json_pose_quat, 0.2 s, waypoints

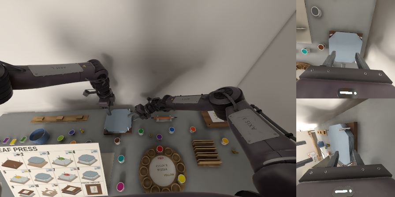R 561 78 66, 1 79 -62, -1 -62 -79, 44. L 567 200 164, 0 0 -100, 100 -2 0, 63. Base. Camera 137 -4 710, 67 -4 -74, -6 -100 0
{"right": {"position": [0.561, 0.078, 0.066], "rotation": [0.438, -0.899, 0.008, -0.002], "gripper": 0.044}, "left": {"position": [0.567, 0.200, 0.164], "rotation": [0.000, -0.714, -0.700, 0.001], "gripper": 0.063}, "base": [0.000, 0.000, 0.000]}

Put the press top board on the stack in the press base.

{"right": {"position": [0.560, 0.077, 0.068]}, "left": {"position": [0.567, 0.198, 0.164], "rotation": [0.001, -0.702, -0.712, 0.001]}}
